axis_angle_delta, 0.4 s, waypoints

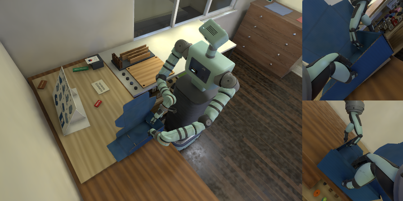R 488 45 865, 15 1 -99, 99 5 15, 45, tips 13 12 105, 17 69 105, 3 71 106. L 585 127 868, 1 -11 -99, -6 99 -11, 0, tips 12 -37 101, 17 -45 103, 1 -46 105. Base. Camera 1027 532 2050, -42 -45 -79, -80 60 9

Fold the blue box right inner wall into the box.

right position: -0.1 0.0 -1.1; rotation: -0.07 1.00 0.00 10.7; gripper: 3.3; thumb: 0.0 0.6 -0.1; index: 0.0 -0.7 -0.1; middle: 0.0 -0.7 -0.1
left position: 0.0 0.1 -1.0; rotation: 0.84 0.50 0.19 0.5; thumb: 0.6 -2.9 -1.9; index: -0.1 2.0 -1.1; middle: 0.4 1.3 -0.7
base: 0.0 0.0 0.0
